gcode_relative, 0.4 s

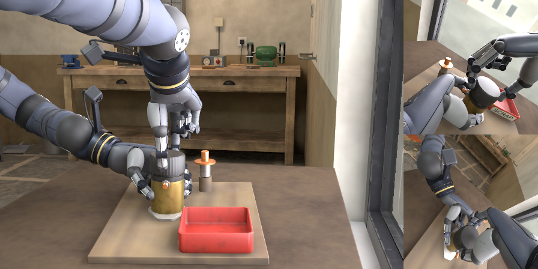R 551 -103 105, 1 -1 -100, 28 96 -1, 49, tips 16 12 124, 24 76 126, 6 77 126, -10 42 56, -22 41 51. L 553 -99 47, 25 -86 -44, -96 -28 0, 44, tips 16 -14 124, 25 -72 125, 6 -73 126, -10 -43 56, -22 -42 51. Base. Camera 456 -841 294, 20 96 -20, 98 -21 -1

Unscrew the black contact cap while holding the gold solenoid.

T1 G91 G1 X-0.9 Y0.0 Z0.6 A0.3 B0.0 C42.8 S34.4
T1 M100 (thumb) -1.1 -0.1 -1.0
T1 M100 (little) -0.5 1.0 -1.1
T2 G91 G1 X0.0 Y0.0 Z0.0 A0.0 B0.0 C0.0 S29.4
